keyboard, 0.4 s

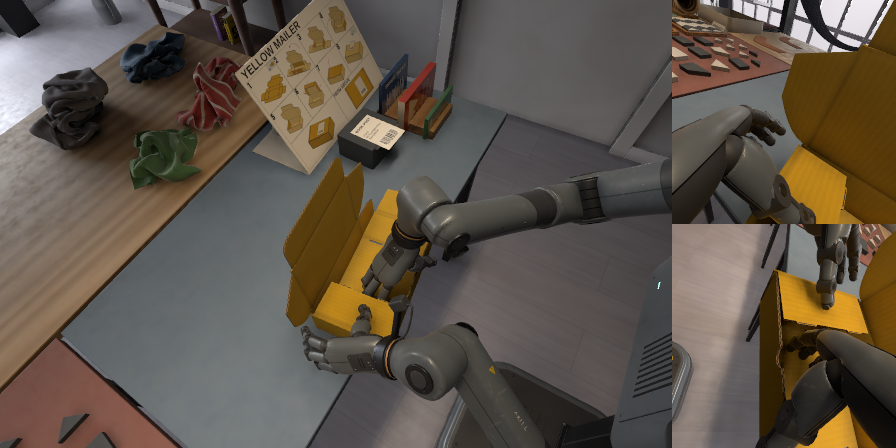R 69 763 349, 27 96 11, -81 29 -51, 96, tips 19 -24 117, 30 116 116, 6 120 115, -19 114 117. L -66 711 250, -23 66 72, 92 -9 37, 94, tips 19 7 122, 29 -105 122, 6 -103 125, -18 -106 121. Base. Camera 794, -8 83 55, 100 10 0

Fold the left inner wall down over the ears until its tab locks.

R> r40 thumb 0 -1 -1 index 0 1 0 L> d9 f6 i1 e1 l8 x26 thumb 0 -12 4 index -1 9 4 middle 0 7 0 ring 0 2 0
